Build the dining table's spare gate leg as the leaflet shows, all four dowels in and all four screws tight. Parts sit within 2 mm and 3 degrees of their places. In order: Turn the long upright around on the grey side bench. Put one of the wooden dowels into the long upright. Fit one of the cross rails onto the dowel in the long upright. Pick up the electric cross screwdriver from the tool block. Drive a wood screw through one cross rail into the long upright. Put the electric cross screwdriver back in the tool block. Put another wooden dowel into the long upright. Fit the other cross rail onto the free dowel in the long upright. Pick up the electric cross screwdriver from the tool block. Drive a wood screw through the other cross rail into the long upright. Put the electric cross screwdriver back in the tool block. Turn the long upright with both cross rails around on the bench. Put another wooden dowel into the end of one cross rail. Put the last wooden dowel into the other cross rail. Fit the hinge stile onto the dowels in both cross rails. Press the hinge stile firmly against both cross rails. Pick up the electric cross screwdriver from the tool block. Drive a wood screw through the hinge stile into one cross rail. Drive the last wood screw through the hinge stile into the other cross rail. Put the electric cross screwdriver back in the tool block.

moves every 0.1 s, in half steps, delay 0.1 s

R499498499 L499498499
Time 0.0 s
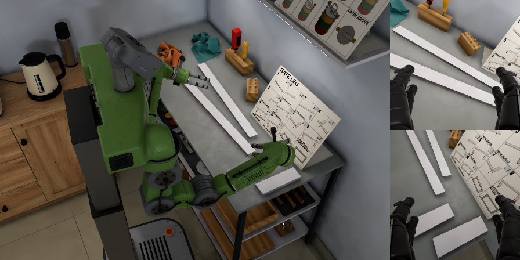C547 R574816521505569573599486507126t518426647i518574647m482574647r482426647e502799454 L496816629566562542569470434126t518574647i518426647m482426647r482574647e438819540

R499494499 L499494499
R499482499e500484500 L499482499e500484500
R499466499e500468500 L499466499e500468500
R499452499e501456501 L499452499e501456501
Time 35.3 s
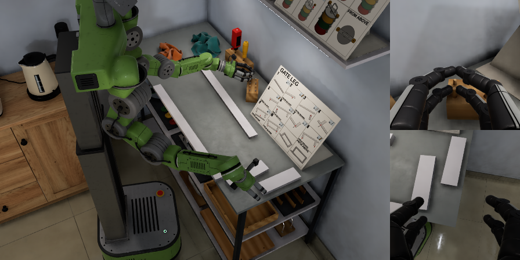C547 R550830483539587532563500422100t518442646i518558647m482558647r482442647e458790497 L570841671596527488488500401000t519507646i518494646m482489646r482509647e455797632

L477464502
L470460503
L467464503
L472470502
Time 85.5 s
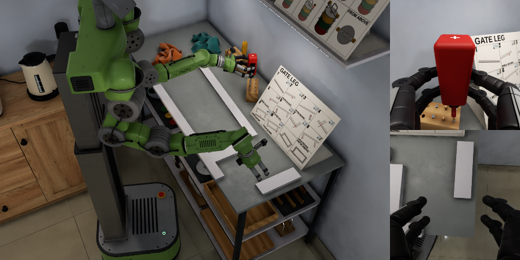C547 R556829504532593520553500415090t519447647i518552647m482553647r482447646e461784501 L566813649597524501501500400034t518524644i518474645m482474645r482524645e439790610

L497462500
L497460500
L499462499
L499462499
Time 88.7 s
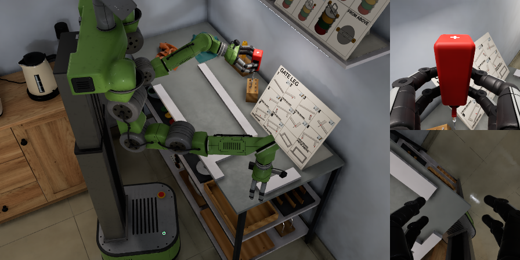C547 R560830481504600503463504407095t518445647i518555647m482555647r482445646e482772495 L565783620593531481472528408034t519524644i518474645m482474644r482525645e436783606

L497498500499500501500
hold
hold
Re503498500 Le504512502
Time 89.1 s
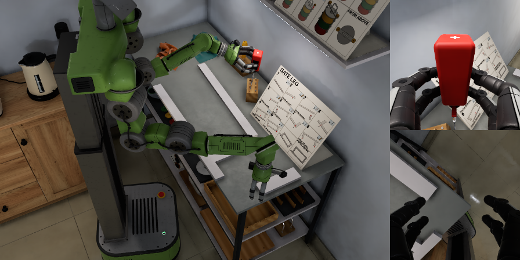C547 R560830481504600503463504407095t518445647i518555647m482555647r482445646e482772495 L565783620593532481472527408034t519524644i518474645m482474644r482525645e437783606

hold
hold
hold
hold
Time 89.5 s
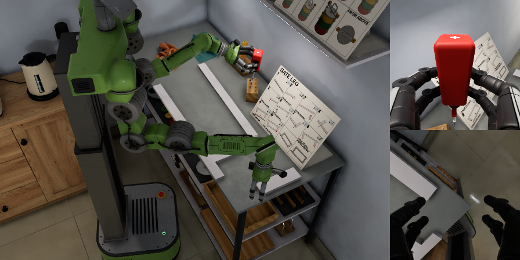C547 R560830481504600503463504407095t518445647i518555647m482555647r482445646e482772495 L565783620593532481472527408034t519524644i518474645m482474644r482525645e437785607

hold
B499499502
B496497508
B491493518
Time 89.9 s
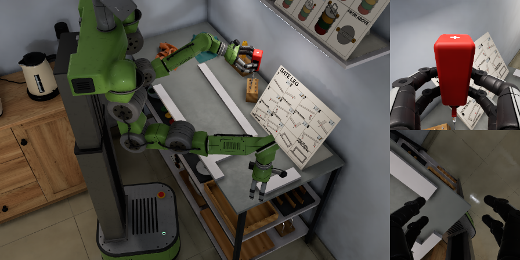C547 R560830482504600502464504407095t518445647i518555647m482555647r482445646e482772495 L565783620593532481472527408034t519524644i518474645m482474644r482525645e437785606

L493496498 B486489528
B482485538
B478482547
B474478556
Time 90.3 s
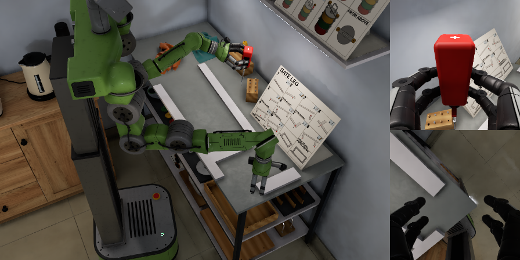C547 R560830492504600503474504403095t518445647i518555647m482555647r482445646e481772496 L550783629594532491482527405034t519524644i518474645m482474644r482525645e423785602

B470475563
B468472570
B466470575
B464468579
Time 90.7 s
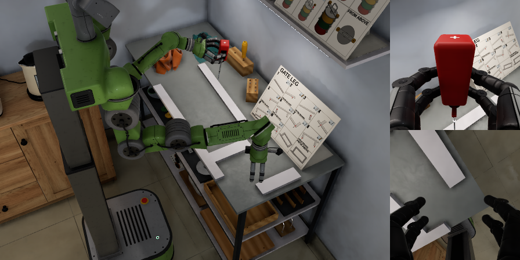C547 R558830509503600503494504400095t518445647i518555647m482555647r482445646e479772498 L520783642594532510501527404034t519524644i518474645m482474644r482525645e402785590

B462467582
B462466583
B462466583
B463466582
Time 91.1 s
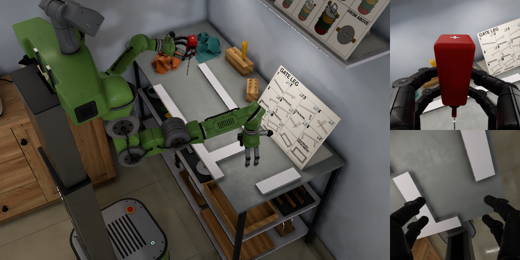C547 R550830528502600504518504402095t518445647i518555647m482555647r482445646e477772499 L481783649589531532524527407034t519524644i518474645m482474644r482525645e380785570

B464467580
B465469576
B467472571
B470475565
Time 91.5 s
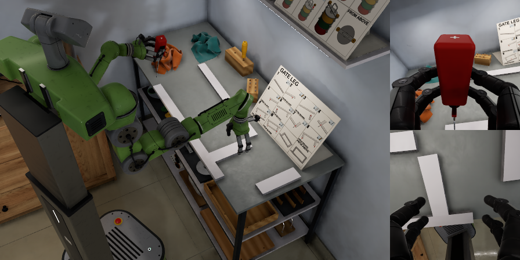C547 R539830544501600504539504408095t518445647i518555647m482555647r482445646e474772500 L446783646580532551545527415034t519524644i518474645m482475644r482525645e364785547

B474478558
B477481549
B481484540
B485488530
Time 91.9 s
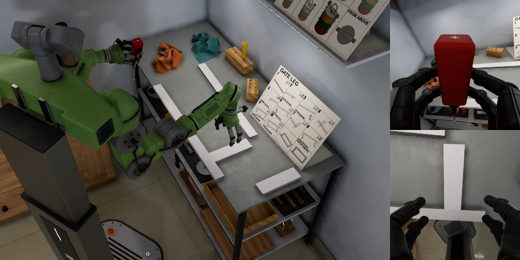C547 R530830554500600505553504415095t518445647i518555647m482555647r482445646e472772500 L423783641571532563557527422034t519524644i518474645m482475644r482525645e356785531

B490492521
B495496510
hold
hold
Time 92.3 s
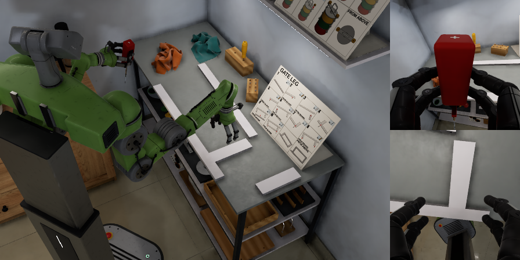C547 R528830556500600505556504417095t518445647i518555647m482555647r482445646e472772500 L417783639569532566560527424034t519524644i518474645m482475644r482525645e355785526

hold
hold
hold
hold
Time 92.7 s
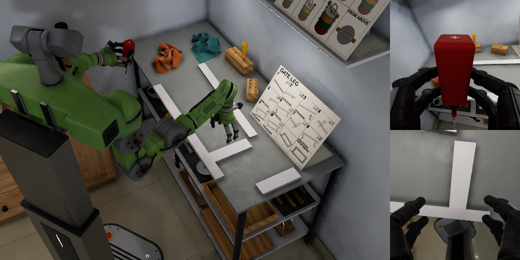C547 R528830556500600505556504417095t518445647i518555647m482555647r482445646e472772500 L417783639569532565560527424034t519524644i518474645m482475644r482525645e355785526

hold
hold
hold
hold
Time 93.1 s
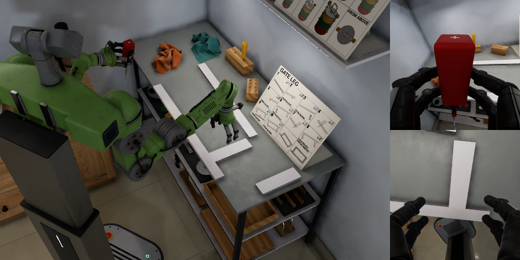C547 R528830556500600505556504417095t518445647i518555647m482555647r482445646e472772500 L417783639569532565560527424034t519524644i518474645m482475644r482525645e355785526

hold
hold
hold
R500498497500502500500 L499498501
R505498490494514500500e508500506 L504506516
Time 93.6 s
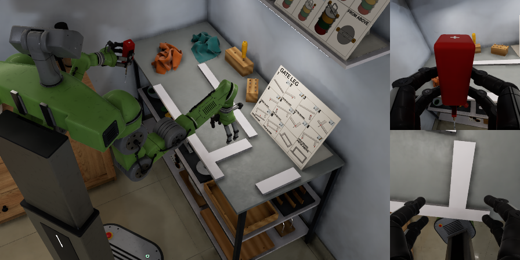C547 R528830556500600505556504417095t518445647i518555647m482555647r482445646e472772500 L417783639569532565560527424034t519524644i518474645m482475644r482525645e355785526

R510498485492524500500 L507514534
R509498489493518501500 L512522554
R503498494e504504504 L518528566e519526567
L522532562501502501500
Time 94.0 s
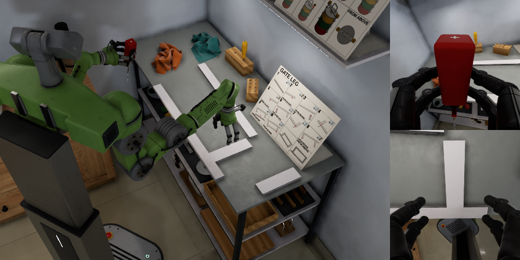C547 R529830554500600500546500411095t518445647i518555647m482555647r482445646e473771501 L419786646569532565559527424034t519524644i518474645m482475644r482525645e357786533

L524530546504506504500
L527528511508514512500
L531526477511520517500
L536522445515526522500
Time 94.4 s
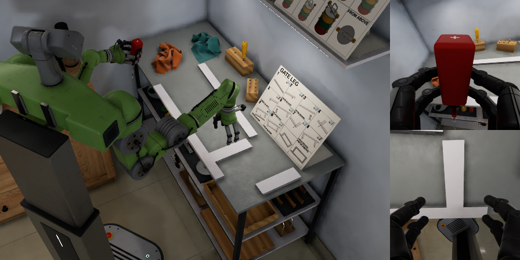C547 R529830554500600500546500411095t518445647i518555647m482555647r482445646e473771501 L425794655572534561552533421034t519524644i518474645m482475644r482525645e360789543

R499498496 L539522428515532525500
L541520421516534526500
L539522422518534525500
L535524421518536525500t500456475i500559450m500559450
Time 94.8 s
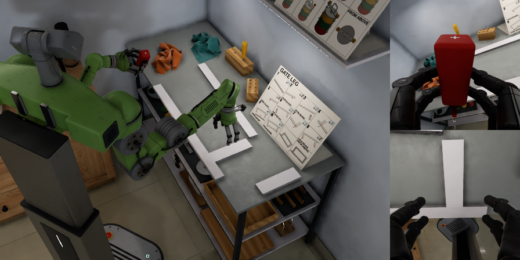C547 R530830554500600500546500411095t518445647i518555647m482555647r482445646e473771501 L434800640577541549527549417034t519524644i518474645m482475644r482525645e360791538

L532524420516536523500
L533522418518536522500
L531522416519538520500
L527522415520538522500
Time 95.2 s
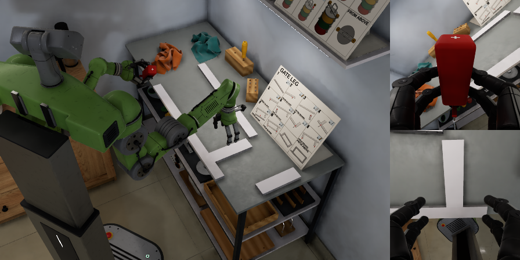C547 R530830554500600500546500411095t518445647i518555647m482555647r482445646e473771501 L441806624580549535497562421034t519525645i518474644m482475644r482525645e360793532

L526522416520538522500
L521522417521538519500
L518522417519538518500
L517524416519540518500
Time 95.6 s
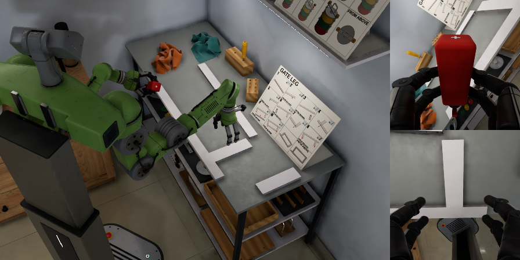C547 R530830554500600500546500411095t518445647i518555647m482555647r482445646e473771501 L447811606580556521468570436034t519525645i518474644m482475644r482525645e359794527

L517524416519540518500
L514522418521540516500
L511522418521538516500
L510522420522540515500
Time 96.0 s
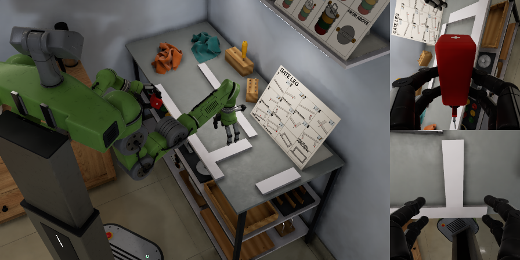C547 R530830554500600500546500411095t518445647i518555647m482555647r482445646e473771501 L450816591577563510446572456034t519525645i518475644m482475644r482525645e358795524

L508522421521540513500
L506524421519540512500
L504522422519540512500
L503522424519540512500
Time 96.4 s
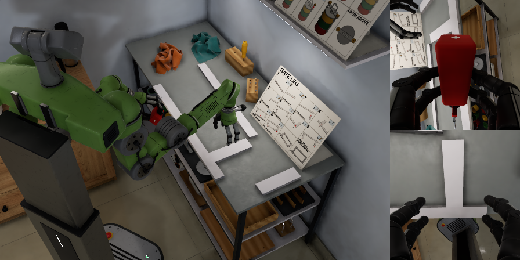C547 R530830554500600500546500411095t518445647i518555647m482555647r482445646e473771501 L452822572570571498429570489034t519525645i518475644m482475644r482525645e356796519

L501520425521540511500
L498522425521540511500
L497522426521540511500
L497522426519540509500
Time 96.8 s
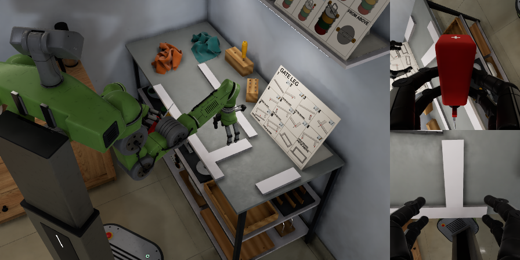C547 R530830554500600500546500411095t518445647i518555647m482555647r482445646e474771501 L453827556562578491425563520034t519525645i518475644m482475644r482525645e354797516

L494522429519540509500
L495522431518540508500
L494522432518542508500
L491522432518542508500
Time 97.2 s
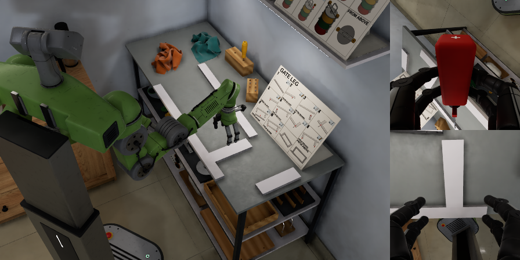C547 R530830554500600500546500411095t518445647i518555647m482555647r482445646e474771501 L452832543555583486430554547034t519525645i518475644m482475644r482525645e352797515

L488522434520542506500
L488522434520540506500
L488520440517538506500
L490516449514532506500
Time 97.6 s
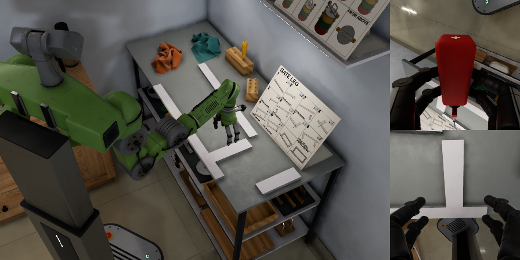C547 R530830554500600500546500411095t518445647i518555647m482555647r482445646e474771501 L450838527544588483448540575034t519525645i518475644m482475644r482525645e350799514

L491512461511526503500
L495504477
hold
L497496500500502500500
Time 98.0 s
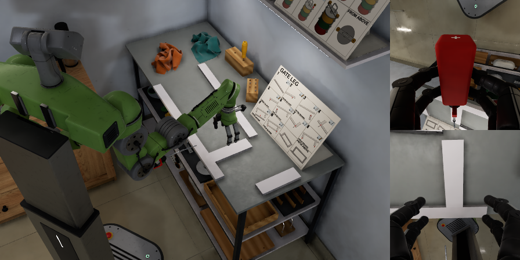C547 R530830554500600500546500411095t518445647i518555647m482555647r482445646e474771501 L449841521540590483459534585034t519525645i518475644m482475644r482525645e350799515

L497498500
L497498500500500500500
hold
hold
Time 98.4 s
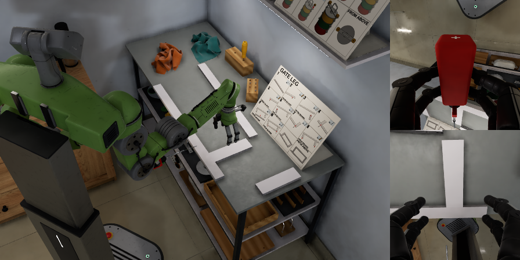C547 R530830554500600500546500411095t518445647i518555647m482555647r482445646e474771501 L449841521539590483459534585034t519525645i518475644m482475644r482525645e350799515

hold
R496496498 L496498501
hold
hold
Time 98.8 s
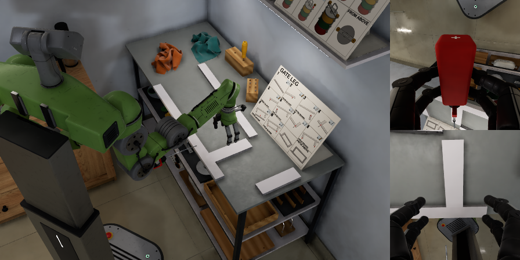C547 R529830554500600500546500411095t518445647i518555647m482555647r482445646e473771501 L449841521539590483459534585034t519525645i518475644m482475644r482525645e350799515

Li501559452m501558451r501441454
hold
R497506500t500506500i500495500m500495500r500505500 L499504499e497488500
R497520500e501496501 L496516498e496494498
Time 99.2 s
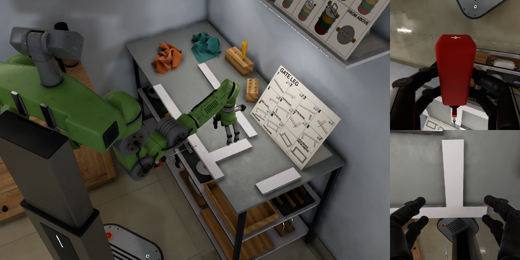C547 R529830554500600500546500411093t518446647i518554647m482555647r482445646e473771501 L449841521539590483459534585034t519525645i518474644m482475644r482525645e350798515

R499536501i500495500r500505500 L496530498
R500550500i500496500m500496500r500504500 L496542498
R500556503 L496548498
R500562503t500501500 L494554500
